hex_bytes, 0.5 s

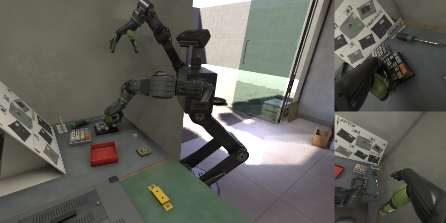R -210 56 950, 0 100 0, -99 0 -12, 96, tips 15 -12 123, 21 106 124, 4 106 125, -13 107 122, -28 104 102. L -263 422 852, 1 100 0, 88 -1 47, 4, tips 18 -32 107, 18 -59 108, 6 -43 72, -10 -40 63, -21 -39 57. Base. Camera 456, 2 37 93, 100 -4 0

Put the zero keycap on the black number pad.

8008008008008008000008008008008008008008008008008008008008008008007F780382B800800800FAC800800800800800800800800800800800800800800800800800800
